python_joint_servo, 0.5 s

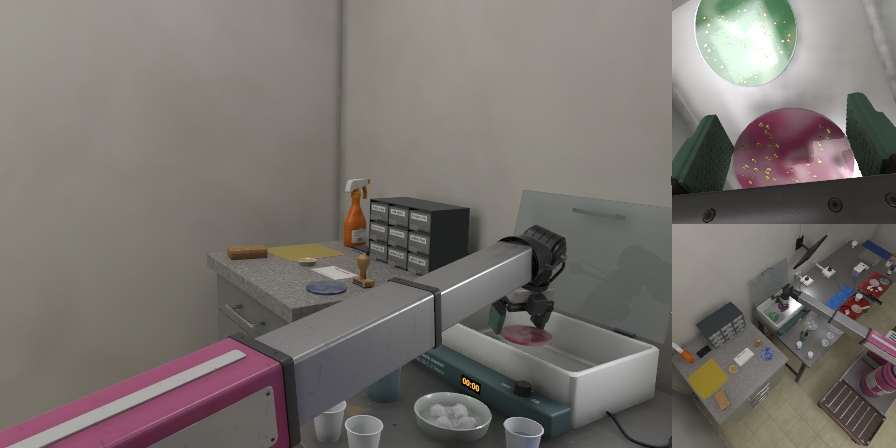R joints 77 96 250 262 18 -86 120, 241 -1037 862, 34 -10 -94, -27 -96 0, 89. Camera -512 -153 1247, 85 -50 -17, -51 -86 1
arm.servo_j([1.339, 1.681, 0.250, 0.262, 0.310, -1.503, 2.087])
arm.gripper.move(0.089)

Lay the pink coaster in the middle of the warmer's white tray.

arm.servo_j([1.341, 1.630, 0.249, 0.260, 0.310, -1.455, 2.070])
arm.gripper.move(0.081)
